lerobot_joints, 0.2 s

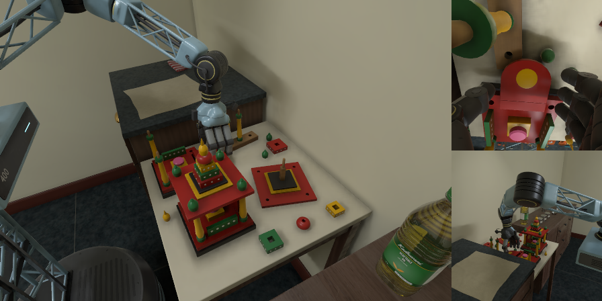R joints -52 70 -63 105 67 64 41, 661 84 830, -14 -6 -99, 16 -99 4, 95, tips 0 -60 176, 30 58 178, 0 58 178, -30 58 178. Torso joints 533. Base. Camera 504 -579 1364, 24 74 -63, 93 -36 -7
{"j1.pos": -52.4, "j2.pos": 70.3, "j3.pos": -63.3, "j4.pos": 105.2, "j5.pos": 66.7, "j6.pos": 64.1, "j7.pos": 41.0, "grip.pos": 63, "thumb_x.pos": 0.0, "thumb_y.pos": -60.3, "thumb_z.pos": 176.0, "index_x.pos": 30.3, "index_y.pos": 58.2, "index_z.pos": 177.9, "middle_x.pos": 0.0, "middle_y.pos": 58.2, "middle_z.pos": 177.8, "ring_x.pos": -30.3, "ring_y.pos": 58.3, "ring_z.pos": 177.9, "t1.pos": 533.1, "forward.pos": 0.0, "left.pos": 0.0, "turn_left.pos": 0.0}

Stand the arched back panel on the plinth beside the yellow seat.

{"j1.pos": -51.9, "j2.pos": 71.3, "j3.pos": -62.0, "j4.pos": 105.4, "j5.pos": 68.3, "j6.pos": 62.6, "j7.pos": 40.2, "grip.pos": 63, "thumb_x.pos": 0.0, "thumb_y.pos": -60.8, "thumb_z.pos": 176.0, "index_x.pos": 30.3, "index_y.pos": 58.6, "index_z.pos": 177.9, "middle_x.pos": 0.0, "middle_y.pos": 58.6, "middle_z.pos": 177.8, "ring_x.pos": -30.3, "ring_y.pos": 58.6, "ring_z.pos": 177.9, "t1.pos": 532.9, "forward.pos": 0.1, "left.pos": 0.0, "turn_left.pos": 0.0}
